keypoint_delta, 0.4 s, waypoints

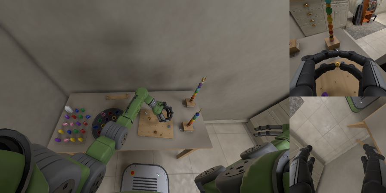R 646 593 156, 0 100 0, -83 0 56, 126, tips 18 -74 147, 18 74 147, -18 74 147, -18 -74 147. L 170 710 331, 75 54 -38, -45 0 -89, 0, tips 18 8 130, 18 -6 130, -18 -12 131, -18 13 131. Base. Camera 812, 0 81 58, 100 0 0

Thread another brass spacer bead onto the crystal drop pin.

R500500500499499500499500500 L522436463526497556515497559t500499499i500501500m500503499r500497499 B500500500
